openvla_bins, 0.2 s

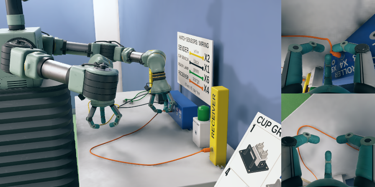R -141 128 1264, 3 96 28, 76 -20 62, 45, tips 0 -30 132, 26 15 133, -26 15 132. L 108 86 1463, 15 98 9, 30 -13 95, 23, tips 0 20 132, 16 -9 133, -16 -10 133. Base. Camera 530, -3 -96 -27

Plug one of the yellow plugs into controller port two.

129 125 126 128 128 128 67 128 131 128 124 126 128 131 126 128 126 126 128 128 128 128 58 128 133 129 133 125 128 124 126 128 128 128 128
